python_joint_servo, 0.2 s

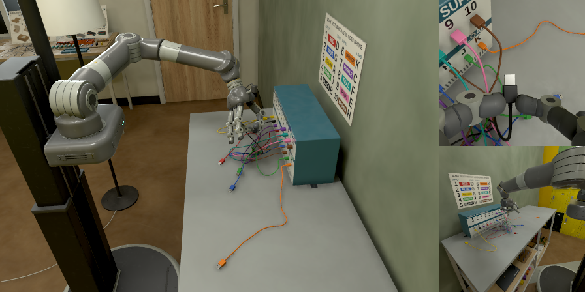R joints -78 83 -81 98 36 62 118, 648 126 195, 32 -55 -77, -80 -60 9, 10, tips 0 -19 158, 30 94 176, 0 14 160, -30 95 176. Torso joints 892. Base. Camera 510 -1015 893, 0 83 -55, 100 -4 -5
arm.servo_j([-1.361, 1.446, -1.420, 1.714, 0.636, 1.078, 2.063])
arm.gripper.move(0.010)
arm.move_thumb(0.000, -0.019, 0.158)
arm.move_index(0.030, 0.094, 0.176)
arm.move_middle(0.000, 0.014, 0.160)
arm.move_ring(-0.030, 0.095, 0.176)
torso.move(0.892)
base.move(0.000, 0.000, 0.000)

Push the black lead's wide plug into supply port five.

arm.servo_j([-1.425, 1.427, -1.410, 1.747, 0.679, 0.954, 2.006])
arm.gripper.move(0.000)
arm.move_thumb(0.000, -0.009, 0.153)
arm.move_index(0.030, 0.095, 0.176)
arm.move_middle(0.000, 0.001, 0.153)
torso.move(0.886)
